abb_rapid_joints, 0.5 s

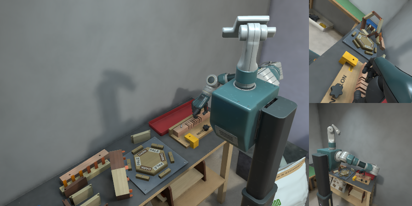R joints 39 65 -64 94 113 -56 -80, 427 -226 111, -3 9 -100, 5 99 9, 29, tips 16 16 108, 16 77 108, 6 43 74, -10 40 66, -21 39 60. Torso joints 811. Base. Camera -408 822 1186, 62 -52 -59, -67 -74 -5
MoveAbsJ [38.9,65.2,-64.2,93.7,113.0,-56.3,-80.0], vmax, fine, tool0;
g_MoveTo 29.3;
Set_thumb [15.7,15.9,107.8];
Set_index [16.0,76.9,107.7];
Set_middle [6.0,43.5,74.4];
Set_ring [-9.9,40.2,65.9];
Set_little [-21.0,39.4,59.7];
Set_torso [811.4];
Set_base [0.0,0.0,0.0];

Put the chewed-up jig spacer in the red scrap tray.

MoveAbsJ [36.5,64.8,-58.7,76.9,122.8,-65.8,-97.5], vmax, fine, tool0;
g_MoveTo 27.5;
Set_thumb [16.0,17.5,106.4];
Set_index [15.9,75.5,107.2];
Set_middle [6.0,43.5,74.6];
Set_ring [-10.0,40.2,65.0];
Set_little [-21.2,39.4,59.4];
Set_base [0.0,-0.1,0.0];
